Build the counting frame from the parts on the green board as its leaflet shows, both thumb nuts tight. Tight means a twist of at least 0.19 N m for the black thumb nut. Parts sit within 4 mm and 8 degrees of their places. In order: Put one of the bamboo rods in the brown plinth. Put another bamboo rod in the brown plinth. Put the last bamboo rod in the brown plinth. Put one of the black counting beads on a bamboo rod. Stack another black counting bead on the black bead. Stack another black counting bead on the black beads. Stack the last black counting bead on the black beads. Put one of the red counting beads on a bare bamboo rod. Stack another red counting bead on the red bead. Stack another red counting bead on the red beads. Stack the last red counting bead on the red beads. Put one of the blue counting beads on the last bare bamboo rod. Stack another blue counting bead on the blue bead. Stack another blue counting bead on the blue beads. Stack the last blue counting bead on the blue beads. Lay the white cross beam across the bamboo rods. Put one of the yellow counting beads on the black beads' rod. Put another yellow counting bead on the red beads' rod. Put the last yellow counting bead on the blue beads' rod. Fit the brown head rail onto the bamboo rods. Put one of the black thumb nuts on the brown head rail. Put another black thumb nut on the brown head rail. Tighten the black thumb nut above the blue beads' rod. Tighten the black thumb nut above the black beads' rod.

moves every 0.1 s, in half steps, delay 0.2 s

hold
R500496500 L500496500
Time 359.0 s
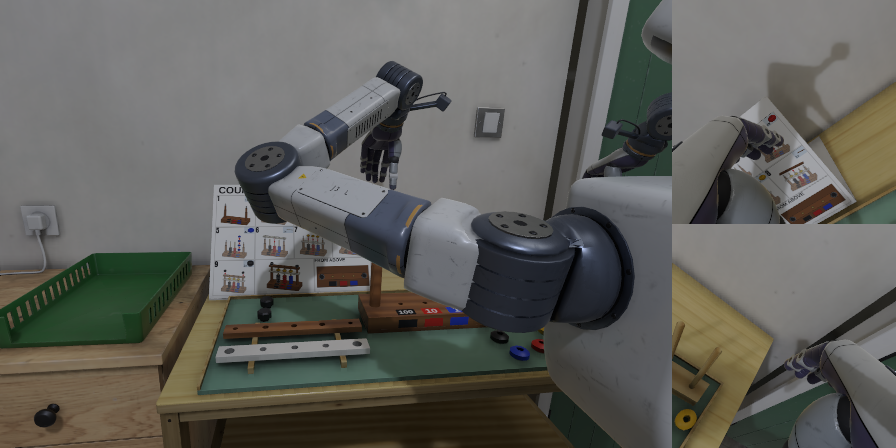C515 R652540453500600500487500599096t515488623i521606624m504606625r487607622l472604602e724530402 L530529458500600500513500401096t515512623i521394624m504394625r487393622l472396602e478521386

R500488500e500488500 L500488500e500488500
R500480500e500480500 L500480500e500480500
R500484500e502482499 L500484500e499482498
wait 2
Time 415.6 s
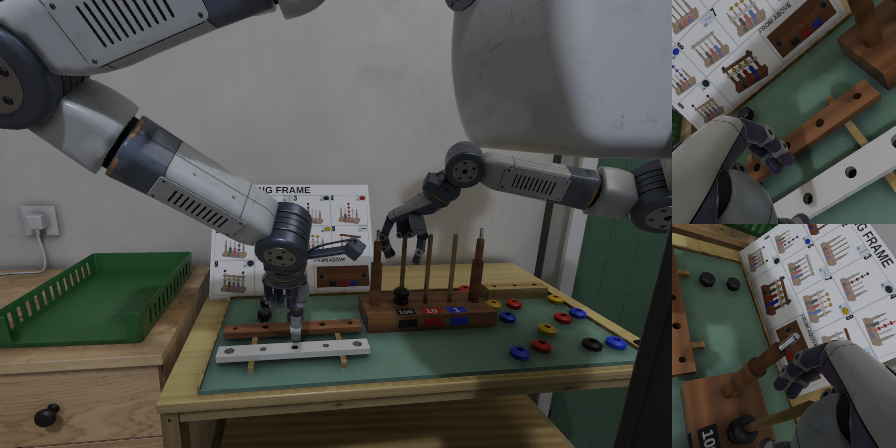C515 R537562430500600500421500561045t515516624i524576626m506577626r490540563l478539557e637525398 L484585393500600500513500401046t515484624i524423625m507423625r490460566l478461560e427488337

R568450471499494498500r500500502
R595490463499494498500l500500501
R604520458500494500500
R606538462498494501500
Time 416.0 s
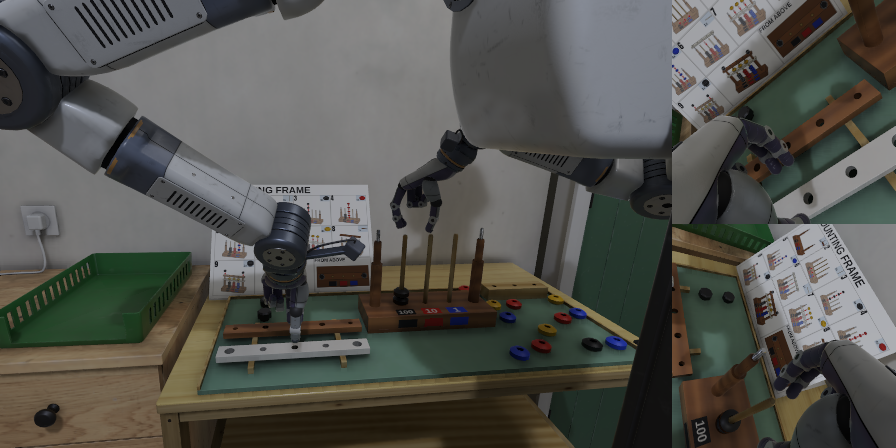C515 R544546427500600500419500558045t515516624i524576626m506577626r490540565l479539559e643520401 L484585393500600500513500401046t515484624i524423625m507423625r490460566l478461560e427488337

R605546465e615468435
R603552470500496500500
R604558472499494498500
R603558475499494498500
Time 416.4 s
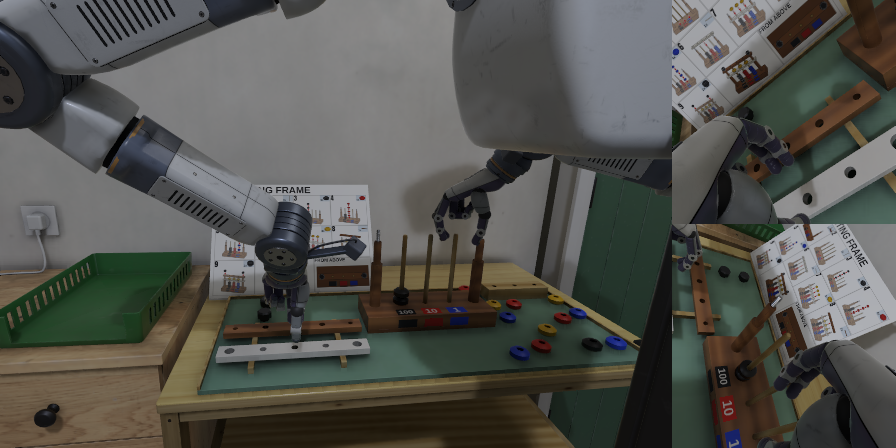C515 R567553419500600500417500555045t515516624i524576626m506577626r490540566l479539559e671514386 L484585393500600500513500401046t515484624i524423625m507423625r490460566l478461560e427488337

R604558476500494500500
R604560476
R602562477500496500500
R602562477500494500500
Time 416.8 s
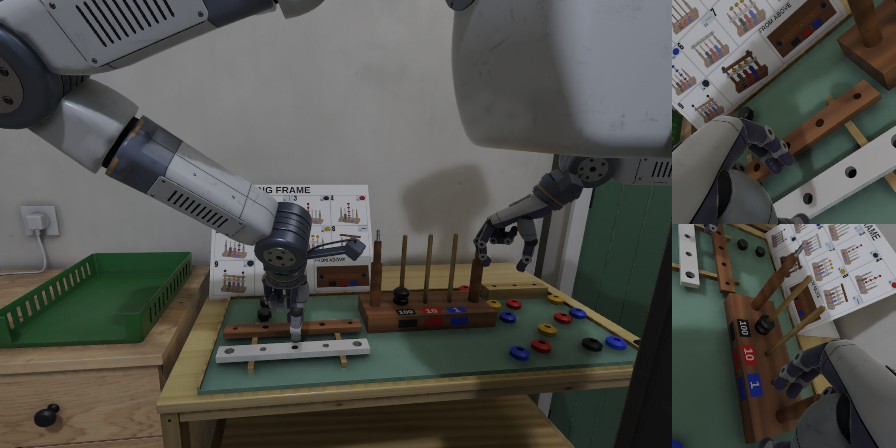C515 R588565414500600500414500552045t515516624i524576626m506577626r490540566l479539559e688502373 L484585393500600500513500401046t515484624i524423625m507423625r490460566l478461560e427488337

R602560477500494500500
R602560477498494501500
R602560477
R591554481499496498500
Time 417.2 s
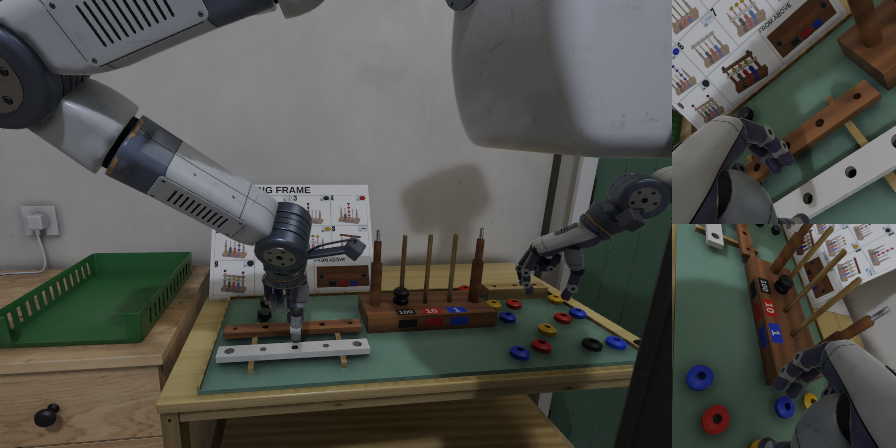C515 R609577409500600501413500549045t515516624i524576626m506577626r490540566l479539559e697490366 L484585393500600500513500401046t515484624i524423625m507423625r490460566l478461560e427488337

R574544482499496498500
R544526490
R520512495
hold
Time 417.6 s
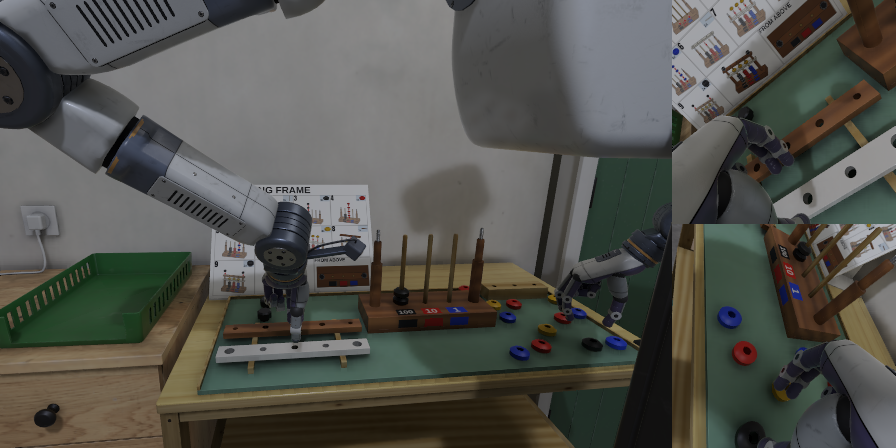C515 R624586406500600500411500546045t515516624i524576626m506577626r490540566l479539559e699484364 L484585393500600500513500401046t515484624i524423625m507423625r490460566l478461560e427488337

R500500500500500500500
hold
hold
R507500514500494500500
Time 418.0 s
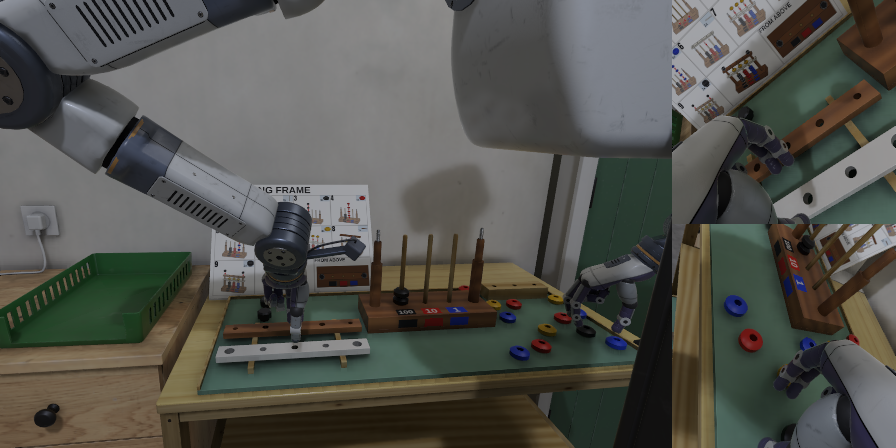C515 R627588405500600500411500546045t515516624i524576626m506577626r490540566l479539559e699483364 L484585393500600500513500401046t515484624i524423625m507423625r490460566l478461560e427488337

R513500531500488500500
R517500545500484500500
R519502549500480500500
R520500550500478500500
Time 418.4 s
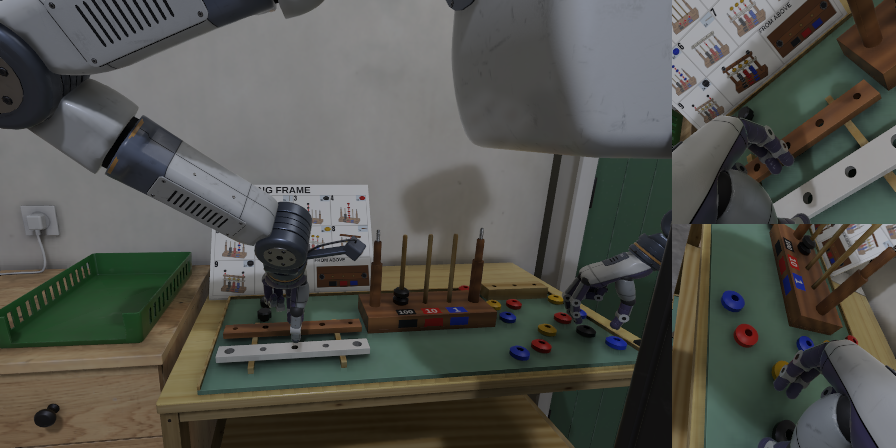C515 R628588409500600500409500541045t515516624i524576626m506577626r490540566l479539559e699482367 L484585393500600500513500401046t515484624i524423625m507423625r490460566l478461560e427488337

R514498538500484500500
hold
R501500502500498500500
hold
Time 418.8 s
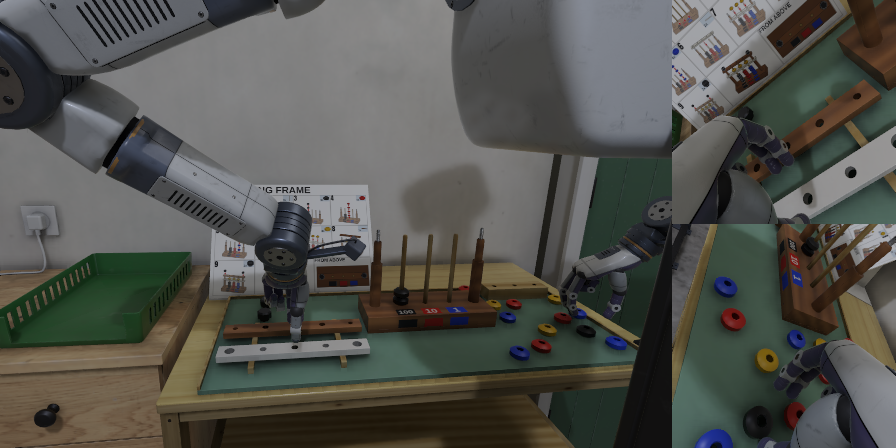C515 R632588418501600500405501530045t515516624i524576626m506577626r490540566l479539559e697483371 L484585393500600500513500401046t515484624i524423625m507423625r490460566l478461560e427488337

R500500500
hold
R500510500
R500528500
R500544500t500503500i500498500m500498499
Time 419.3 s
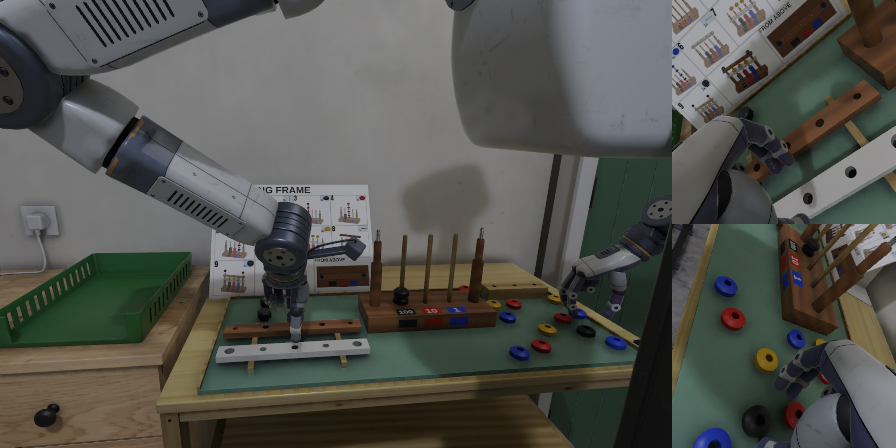C515 R632588418500600500405500530045t515516624i524576626m506577626r490540566l479539559e697483371 L484585393500600500513500401046t515484624i524423625m507423625r490460566l478461560e427488337

R501550502t501508499i500496499m500496499r500500499l500500499
R502542499t500505500i500495500m500495500r500500501l501500500
R502524499t500504500i500495500m500496500r500500501
Rt500502500m500496500l500500501
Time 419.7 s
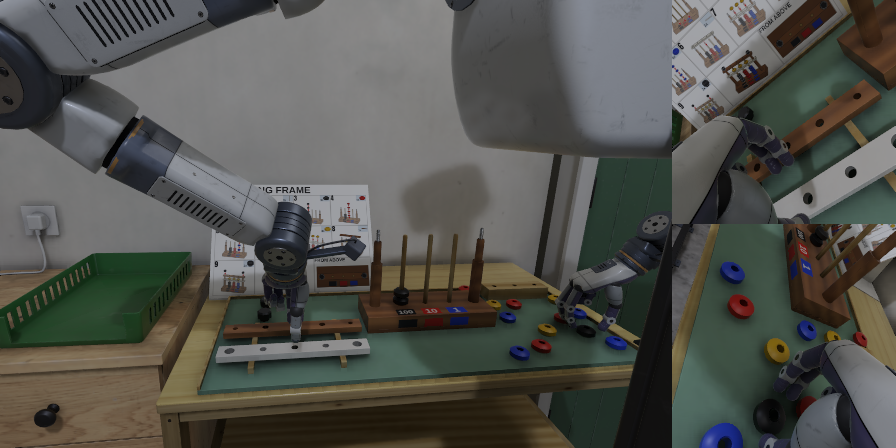C515 R632596418500600500405500530037t515521624i524574625m506574625r490540566l479539559e695488372 L484585393500600500513500401046t515484624i524423625m507423625r490460566l478461560e427488337

R500502500t500503500i500495500m500495500
Rt500503500i500495500
Rt500503500i500498500m500495500r500500499
Rt500498500i500501500m500495500
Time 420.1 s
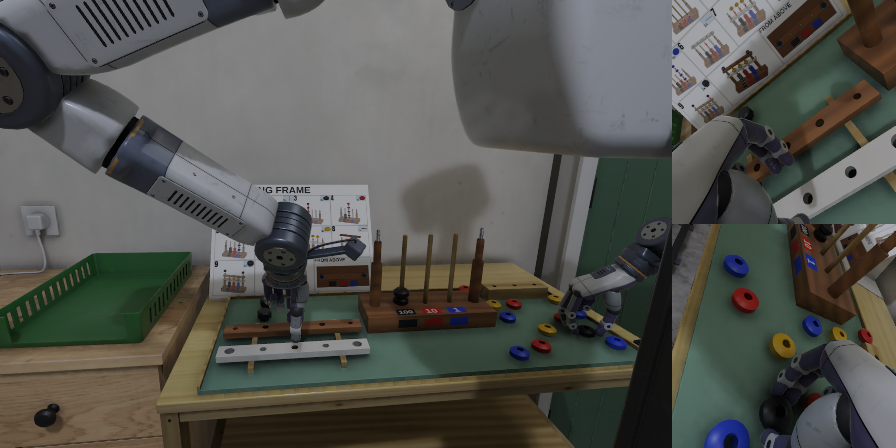C515 R632598418500600500405500530030t515524624i524569625m506568625r490540567l479539560e694491373 L484585393500600500513500401046t515484624i524423625m507423625r490460566l478461560e427488337

Rt500501500i500498500m501500500
Rt500507499i500495499m500499499r500500499l500500499
R498498501t501513497i499493498m500498498r500500497l501500497
R488480499t501511498i499495499m500496499
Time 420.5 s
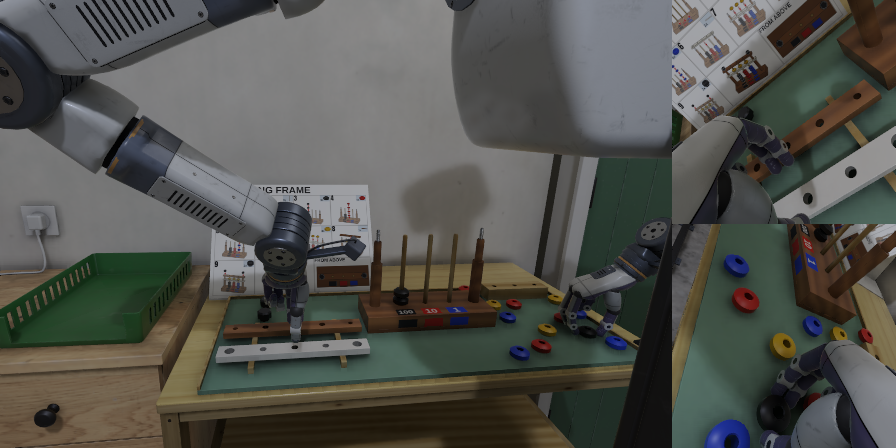C515 R632598418500600500405500530028t515524624i524567626m506566625r490540566l478539560e694491373 L484585393500600500513500401046t515484624i524423625m507423625r490460566l478461560e427488337

R474458497500502500500i499494499m500496499r500500497l501501497
R447446497i499493499r500500497l501501497
R420446494500504500500t501510498i499492498
R401448492500504500500r500500497l500500498
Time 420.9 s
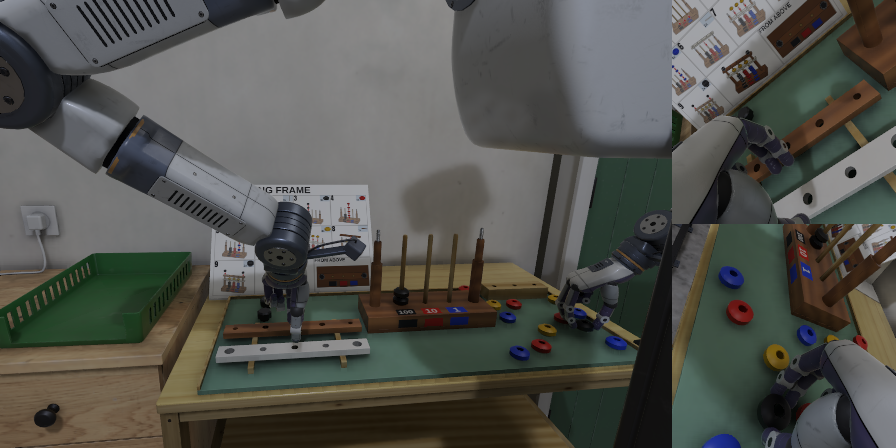C515 R629593417500600500405500531026t515525624i524568626m506565625r490540562l479539556e695488373 L484585393500600500513500401046t515484624i524423625m507423625r490460566l478461560e427488337

R395448491498506501500t502511498l500500498
R396448492500506500500r500501497l500500498
R401448492500506500500t502512497l500501498
R399446493501506502500m500496498r500501498
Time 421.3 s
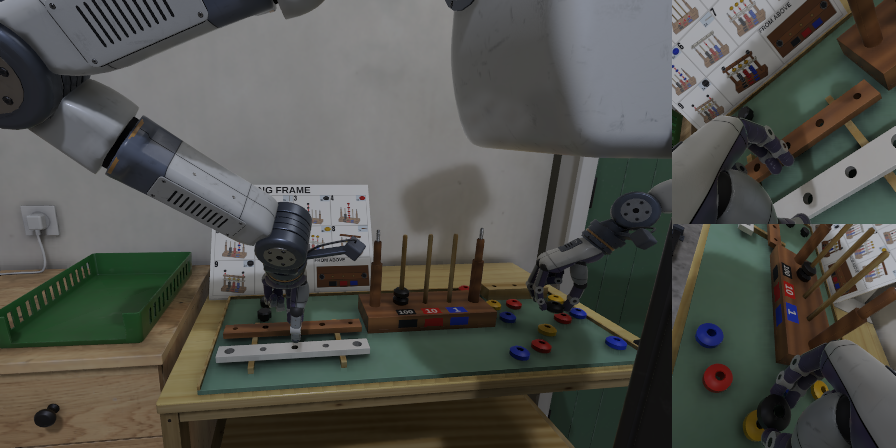C515 R607581416500600500406501533026t515525624i524567626m506565625r490540559l479540553e692490378 L484585393500600500513500401046t515484624i524423625m507423625r490460566l478461560e427488337

R396446492501506502500l500501499
R398448496500506500500t502512497i499492498r499501499l500501499
R400448500500506500500t502513497
R399446507500506500500r500501499
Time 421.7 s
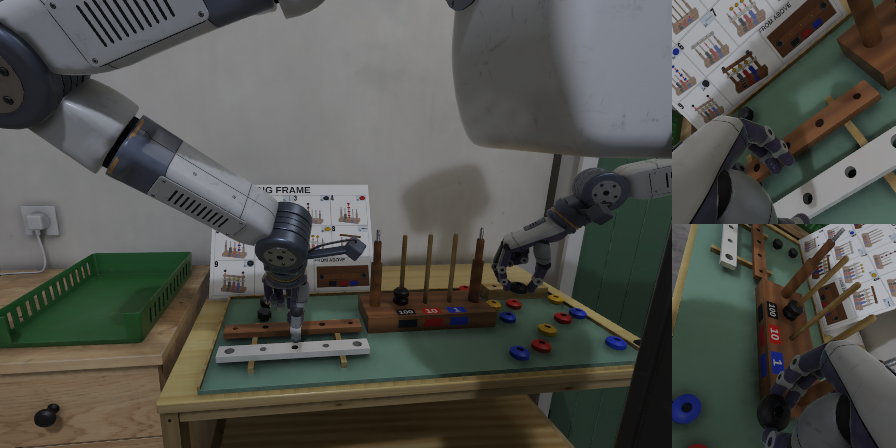C515 R589572414500600500407500537025t515525624i524567626m506565624r490541557l479541552e687497381 L484585393500600500513500401046t515484624i524423625m507423625r490460566l478461560e427488337

R398446514500506500500r500501499
R400446524500506500500m500495499e415536563
R405448533500506500500t502514497i498491498e412524567
R405448542
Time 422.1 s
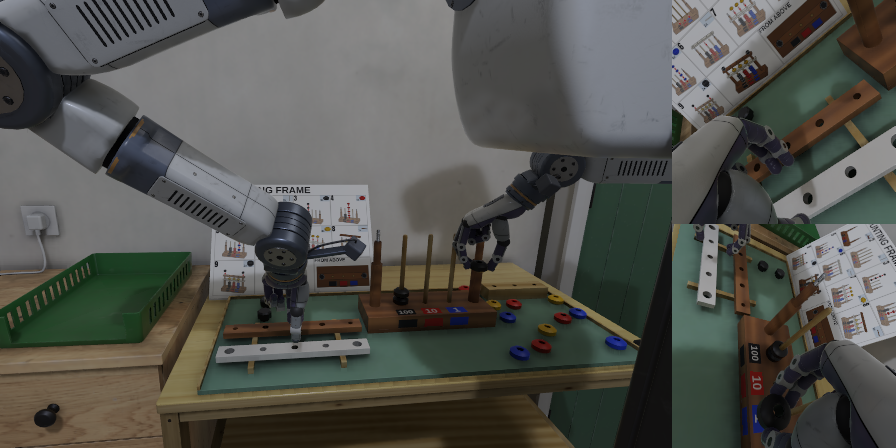C515 R569561416500600500409500541025t515526624i524567626m506565624r490542556l478542551e674507390 L484585393500600500513500401046t515484624i524423625m507423625r490460566l478461560e427488337

R407450547500504500500
R411450550502506499500
R416454547
R433472537501504502500
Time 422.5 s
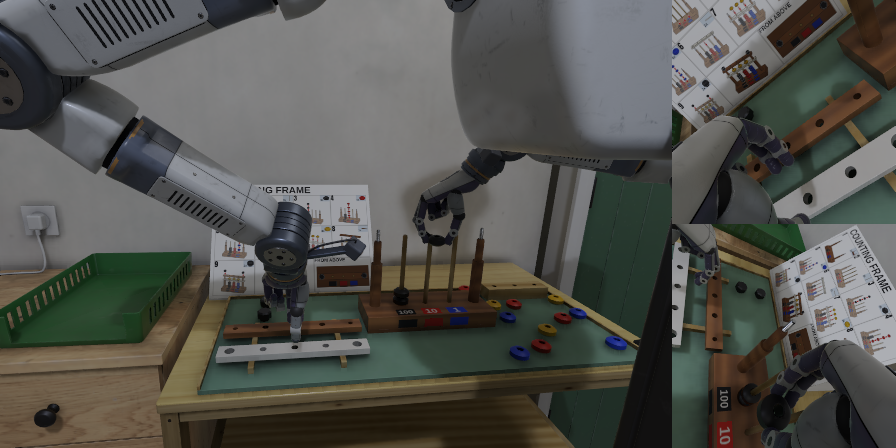C515 R547549426500600500410501544025t515526624i524567626m507565625r490543556l478542551e651511406 L484585393500600500513500401046t515484624i524423625m507423625r490460566l478461560e427488337

R457496525
R481508511
R494504505
hold
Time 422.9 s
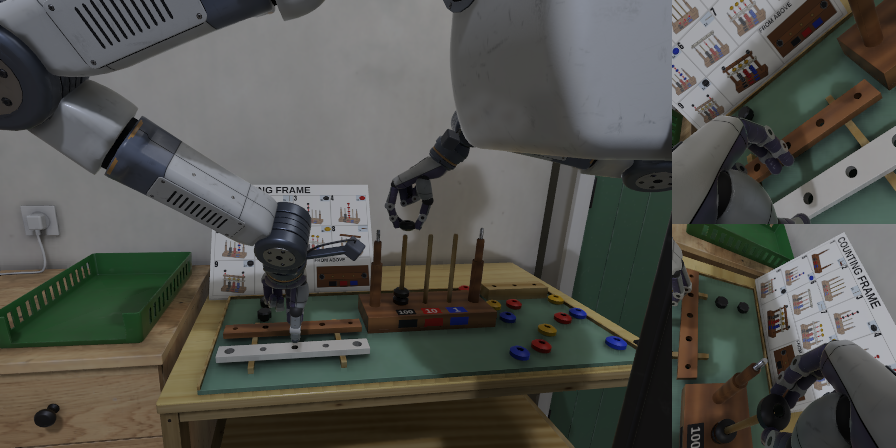C515 R538547431500600500411500546025t515526624i524567626m507565625r490543556l478542551e642511410 L484585393500600500513500401046t515484624i524423625m507423625r490460566l478461560e427488337

hold
hold
R501508502
R504514505
R504520503
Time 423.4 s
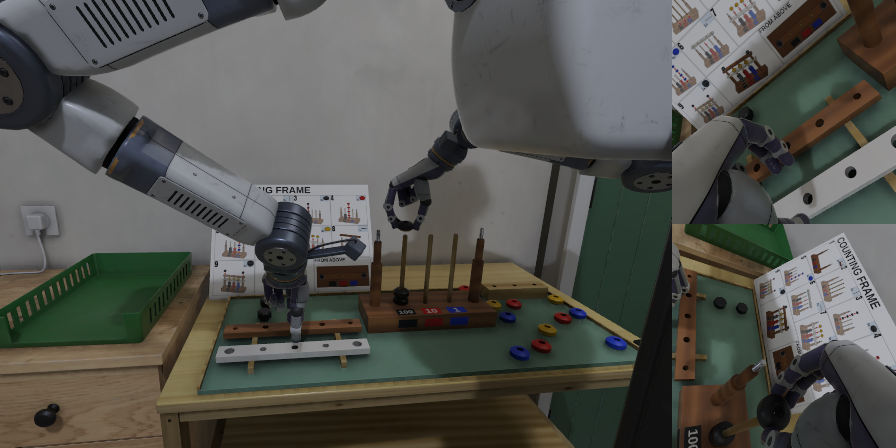C515 R537547431500600500411500546025t515526624i524567626m507565625r490543556l478542551e641511410 L484585393500600500513500401046t515484624i524423625m507423625r490460566l478461560e427488337

R503526501
R500546500
R500566500
R500574500
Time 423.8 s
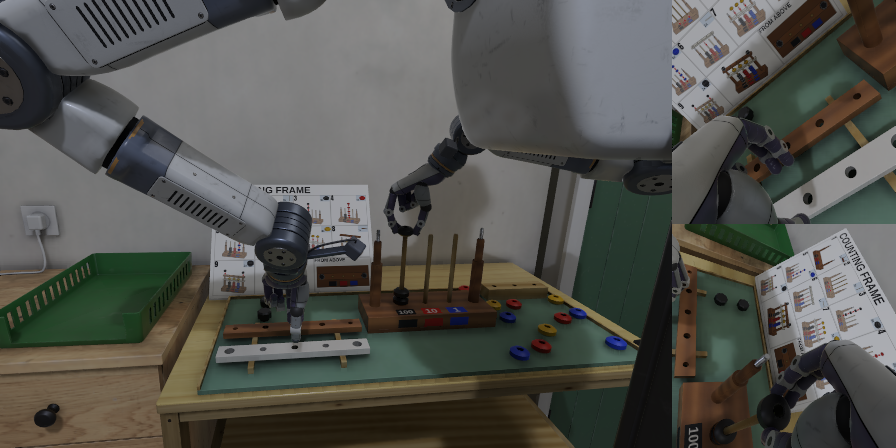C515 R538551432500600500411500546025t515526624i524567626m507565625r490543556l478542551e641513408 L484585393500600500513500401046t515484624i524423625m507423625r490460566l478461560e427488337

R500570500t501510497i499493498m499496498
R500548500t500504499i500498499m500499499
R500522500t500499500i500501500m500501500
Rt500497500i500503500m501504500
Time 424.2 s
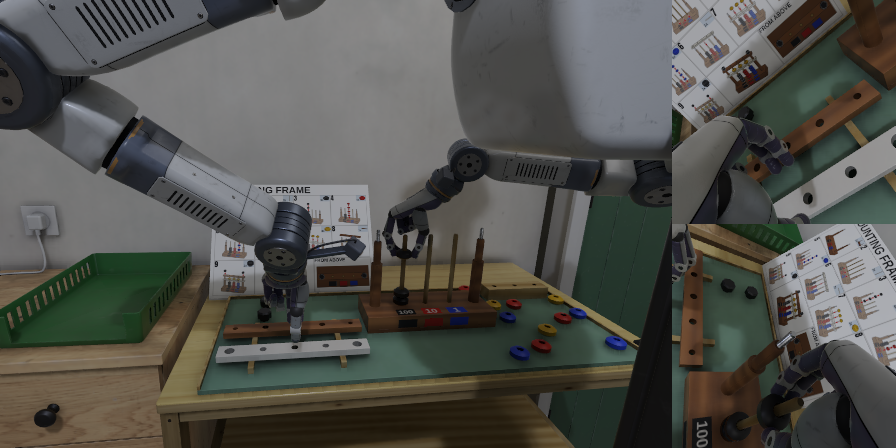C515 R538564432500600500411500546025t515526624i524567626m506565625r490543556l478542551e641517405 L484585393500600500513500401046t515484624i524423625m507423625r490460566l478461560e427488337

Rt500495500i500505500m500505500
R500500500t500490500i500510500m500511500r500500503l500498504
Rt500494500i500507500r500499504l500499503
Rt500497500r500498507l501498506
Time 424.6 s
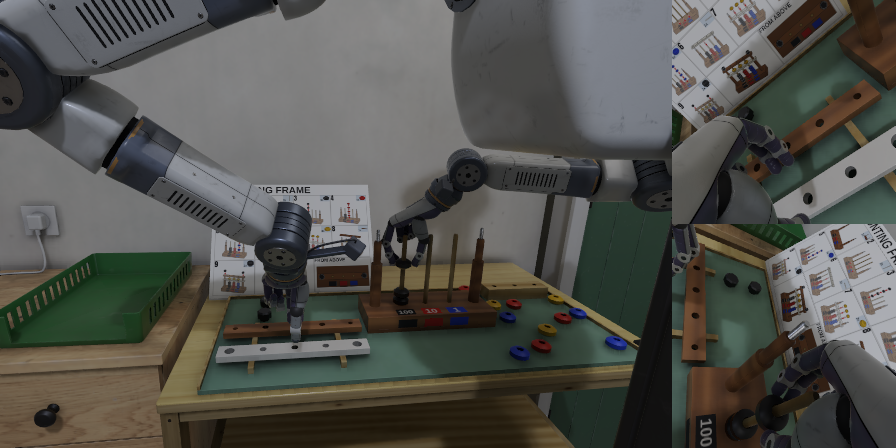C515 R538567432500600500411500546034t515521624i524572626m507569625r490543556l478542551e641518404 L484585393500600500513500401046t515484624i524423625m507423625r490460566l478461560e427488337

Rr500499504l501499504
Rr500500503l500500503
R500488500499502498500r500500502l500500502
R500462500499504498500r500500502e502484513
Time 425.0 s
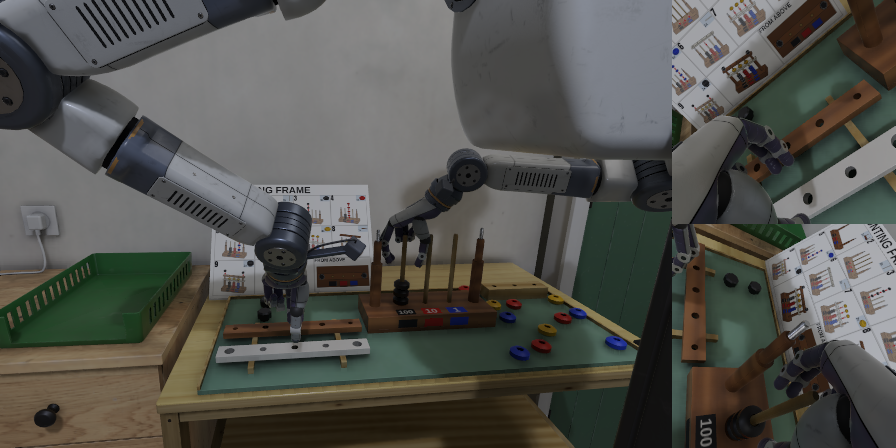C515 R538567432500600500411500546046t515516624i524577626m507577625r490541563l479539557e641518404 L484585393500600500513500401046t515484624i524423625m507423625r490460566l478461560e427488337

R500432500500508500500r500500502e502478519
R504408500500512500500r500500502l500500501e504472522
R517400494500516500500r500499501
R543416484500520500500
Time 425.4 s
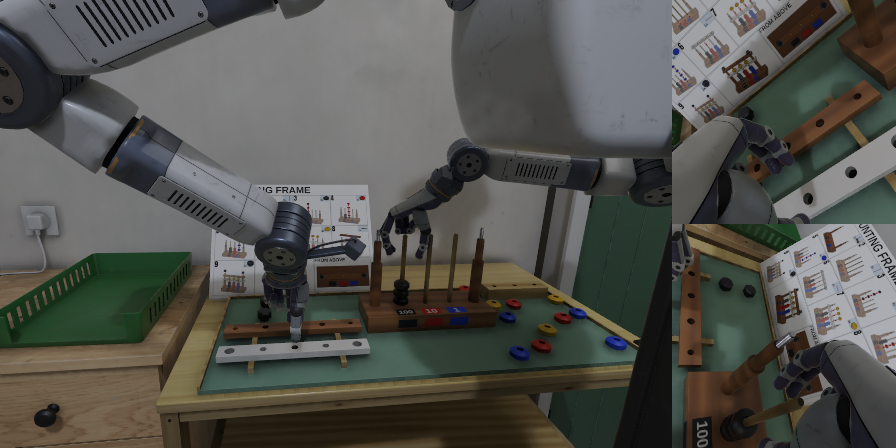C515 R538560432500600500412500548046t515516624i524577626m507577625r490541565l478539559e641516406 L484585393500600500513500401046t515484624i524423625m507423625r490460566l478461560e427488337

R569452473500524500500
R588494466500526500500
R598526464499524498500
R602544462499522498500
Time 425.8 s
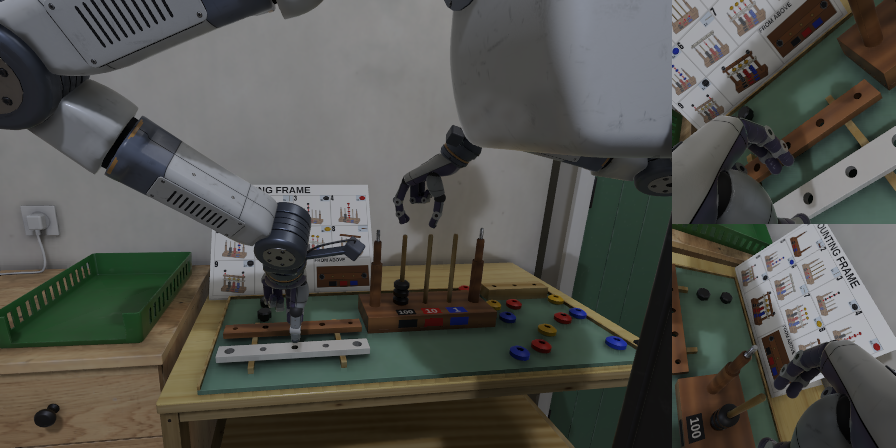C515 R547544428499600500421499561046t515516624i524577626m507577625r490540566l478539560e651513405 L484585393500600500513500401046t515484624i524423625m507423625r490460566l478461560e427488337

R600548463499522498500
R600548463500522500500e589488426
R598548464500522500500e589476426
R601548465500520500500
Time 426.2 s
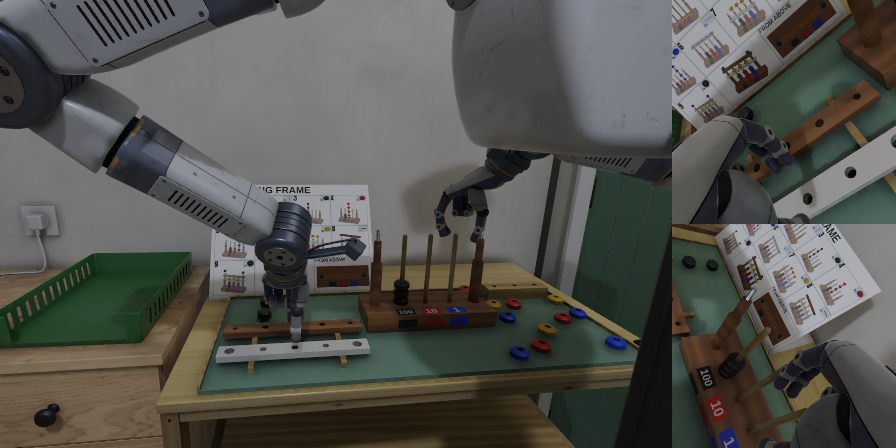C515 R565551422500600500431500572046t515516624i524577626m507577625r490540566l478539560e665513394 L484585393500600500513500401046t515484624i524423625m507423625r490460566l478461560e427488337

R602548468499520498500
R602546473499522498500
R602544477500522500500
R604544481500522500500
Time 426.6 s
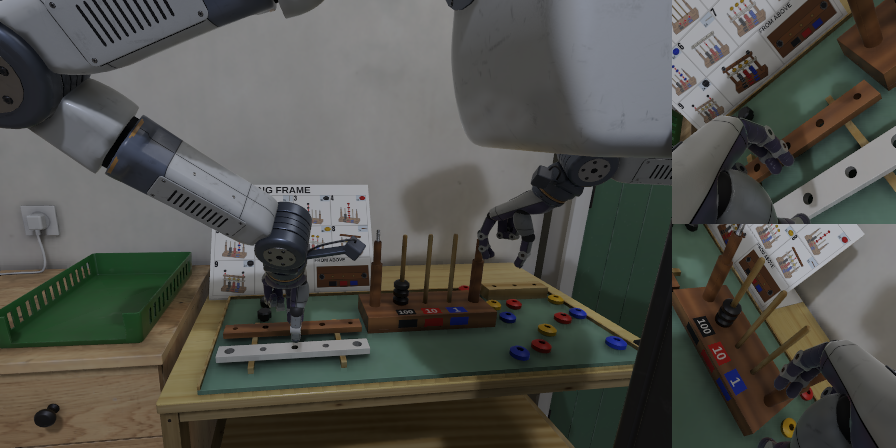C515 R588561414500600500444500583046t515516624i524577626m507577625r490540566l478539560e685505375 L484585393500600500513500401046t515484624i524423625m507423625r490460566l478461560e427488337

R605544483500520500500
R606544484499520498500
R608540488502522499500
R610540493500522500500
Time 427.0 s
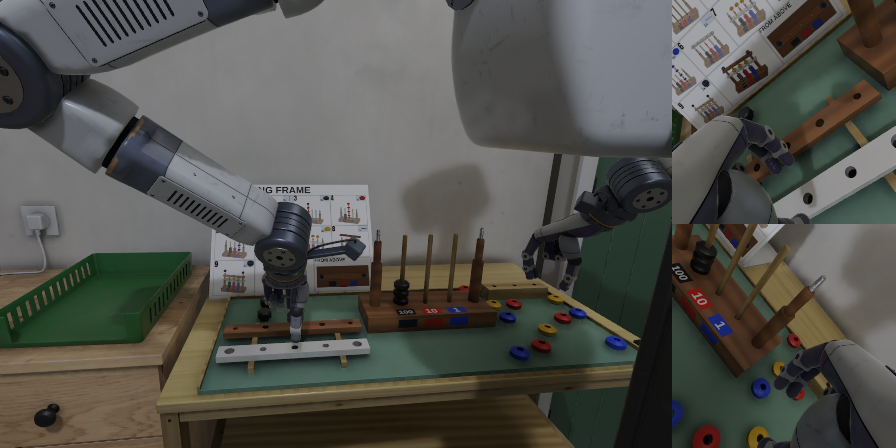C515 R609570410500600500456500590046t515516624i524577626m507577625r490540566l478539560e696492364 L484585393500600500513500401046t515484624i524423625m507423625r490460566l478461560e427488337

R608540494500522500500
R607538497500522500500
R609538496500522500500
R607538497499520498500
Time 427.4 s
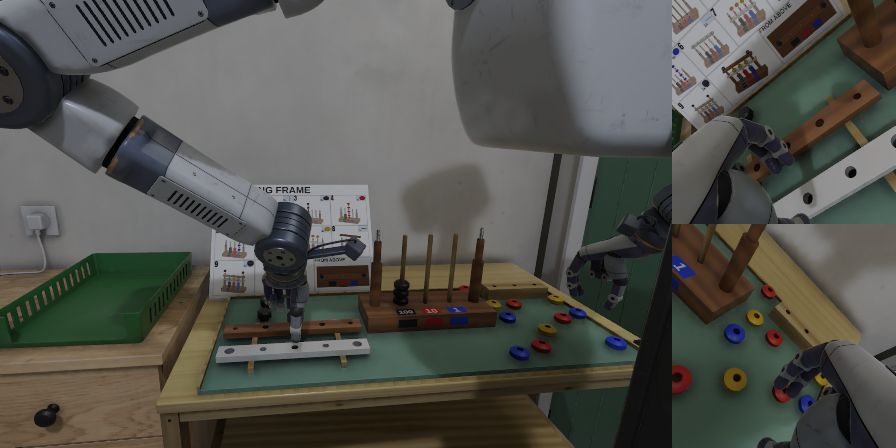C515 R628577409500600500469500595046t515516624i524577626m507577625r490540566l478539560e700483359 L484585393500600500513500401046t515484624i524423625m507423625r490460566l478461560e427488337

R597538498499518498500
R572540498502514499500
R546536498500510500500
R519522498
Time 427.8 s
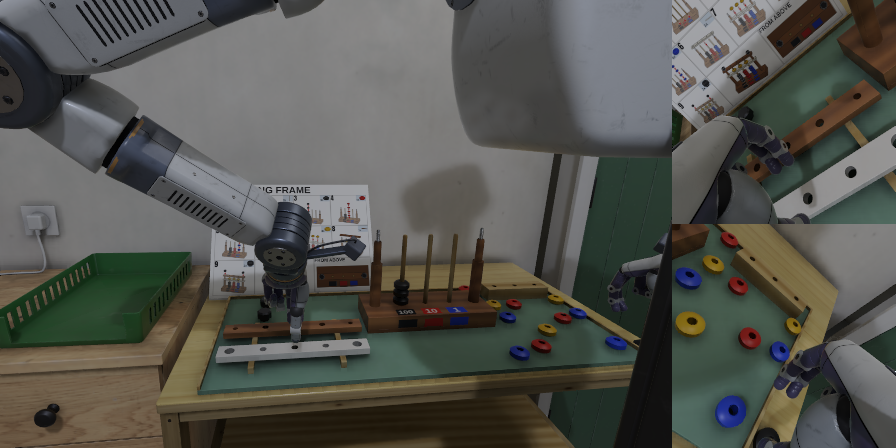C515 R649585408500600500482500598046t515516624i524577626m507577625r490540566l478539560e702475357 L484585393500600500513500401046t515484624i524423625m507423625r490460566l478461560e427488337

hold
hold
R500518500e497514504
R499540498t500501500i500499499e491536504
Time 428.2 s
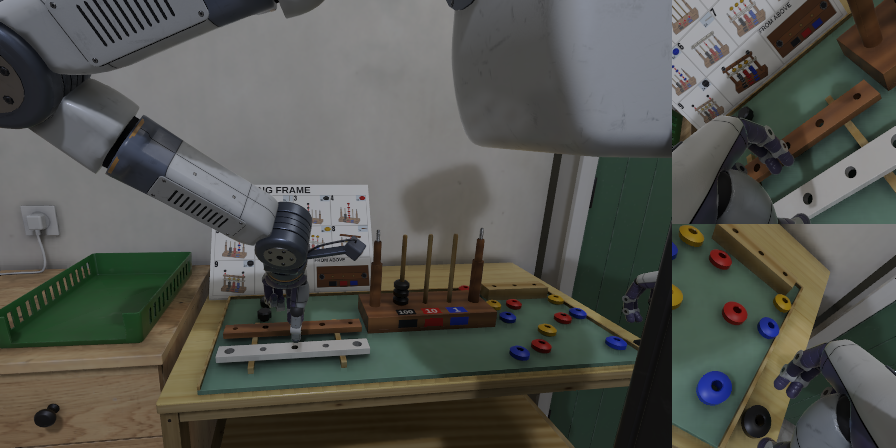C515 R655590408500600500487500599046t515516624i524577626m507577625r490540566l478539560e702477357 L484585393500600500513500401046t515484624i524423625m507423625r490460566l478461560e427488337

R500552500t500505500i500497500m500498500l501500499
R499548498i500495500m500496500l501500500
R500532500t500505500m500496500
Rt500504500i500495500m500496500
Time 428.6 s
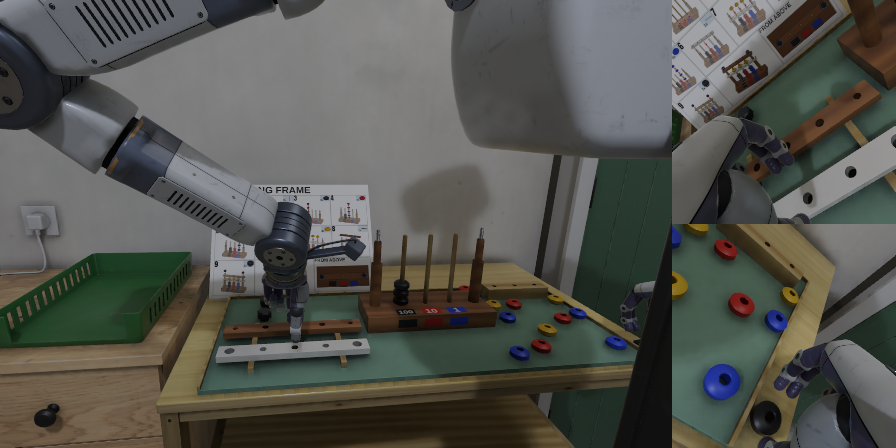C515 R655596408500600500487500599044t515518624i524576625m507577625r490540566l478539559e701482357 L484585393500600500513500401046t515484624i524423625m507423625r490460566l478461560e427488337

R500502500t500504500i500495500m500496500
Rt500504500i500495500m500496500
Rt500504500i500495500m500496500
Rt500504500i500494500m500496500
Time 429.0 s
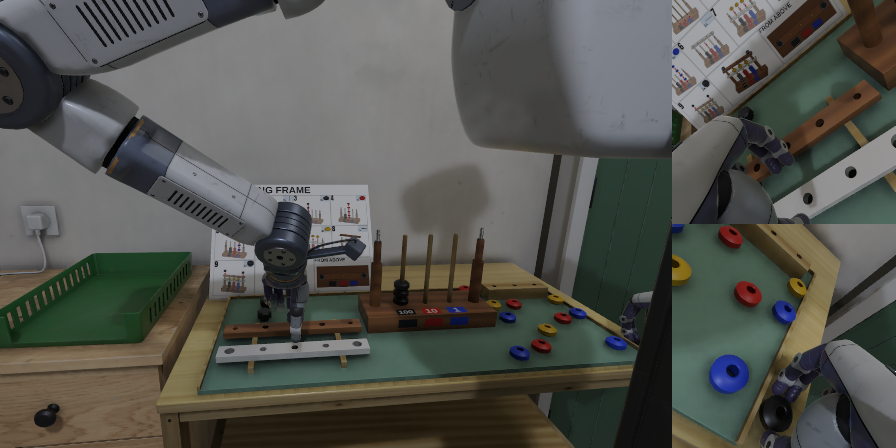C515 R655600408500600500487500599032t515523624i524570626m506572625r490540566l479539559e700486357 L484585393500600500513500401046t515484624i524423625m507423625r490460566l478461560e427488337

Rt500501500i500499500m499500500
Rt500506498i499497499m500498499l500500499
Rt501512497i499495498m500496498r500500497l500500497
R498486501t501515496i499493498m500494498
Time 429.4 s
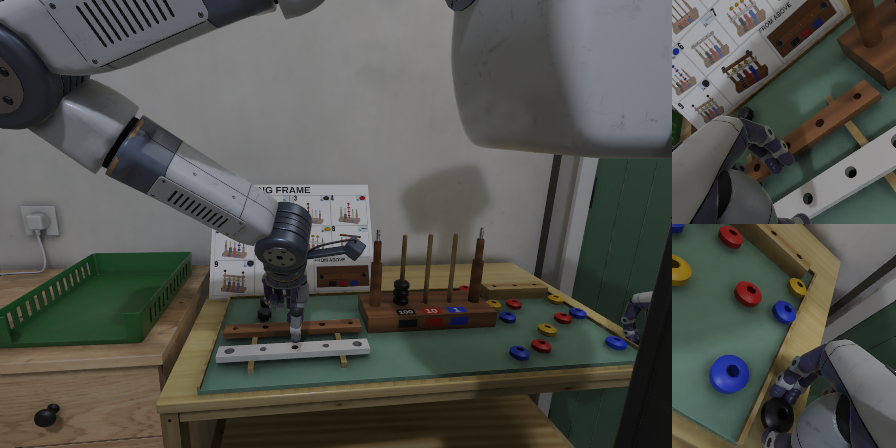C515 R655600408500600500487500599028t515524625i524566626m506569625r490540566l479539559e700486357 L484585393500600500513500401046t515484624i524423625m507423625r490460566l478461560e427488337

R494458501500498500500r500500497l501500497
R480430505500494500500i499493498m500494498r500500497l501501498
R459412507500490500500l501501498
R434416510500486500500r500500497l500500498
